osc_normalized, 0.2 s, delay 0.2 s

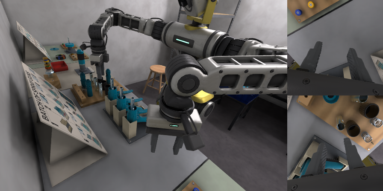R 416 -240 151, -1 1 -100, -66 -75 0, 33. L 468 290 184, 0 0 -100, 76 -65 0, 48. Base. Camera 672 426 497, -54 -63 -56, -80 60 8

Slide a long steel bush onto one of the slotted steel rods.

[0.006, -0.010, -0.146, -0.011, 0.004, -0.018, 0.40, 0.000, 0.000, 0.000, 0.000, 0.000, 0.000, 0.13, 0.000, 0.000, 0.000]
